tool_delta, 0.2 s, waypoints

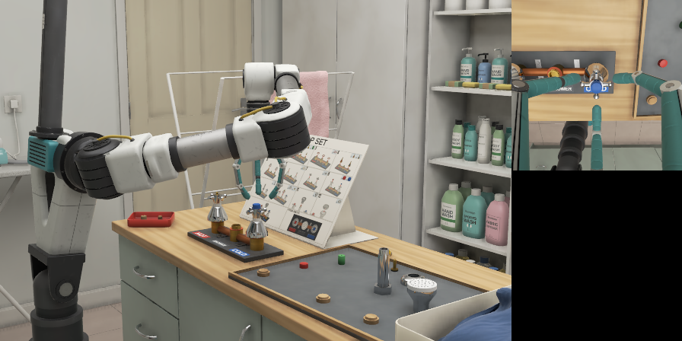R 6 391 1790, 1 100 -1, 5 -1 -100, 56, tips 0 -34 199, 29 17 199, -30 17 199. Base. Camera 1430, 0 18 98, 100 1 0

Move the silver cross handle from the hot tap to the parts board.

R451429500501499513501t500500500i500499500m500500500 B500500500
